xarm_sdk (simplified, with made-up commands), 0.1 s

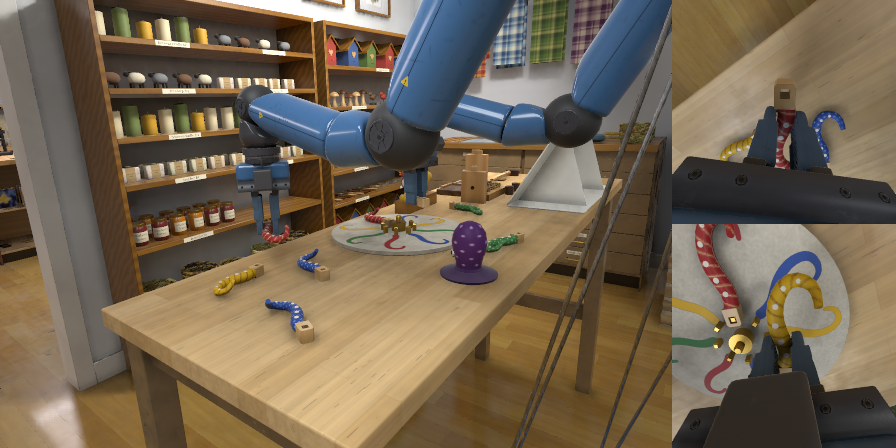R 544 -76 74, 0 -1 -100, -7 -100 1, 18. L 569 299 74, 0 1 -100, -49 -87 0, 18. Base. Camera -167 661 285, 79 -56 -25, -59 -81 -5
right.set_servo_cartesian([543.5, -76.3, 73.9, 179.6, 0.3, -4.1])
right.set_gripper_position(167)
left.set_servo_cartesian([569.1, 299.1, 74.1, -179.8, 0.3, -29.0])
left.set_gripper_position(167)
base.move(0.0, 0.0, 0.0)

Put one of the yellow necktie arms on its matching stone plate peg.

right.set_servo_cartesian([566.2, -29.3, 74.6, 180.0, 0.0, 18.9])
right.set_gripper_position(1)
left.set_servo_cartesian([568.8, 299.6, 74.2, -179.8, 0.4, -29.1])
left.set_gripper_position(2)
base.move(0.0, 0.1, 0.0)
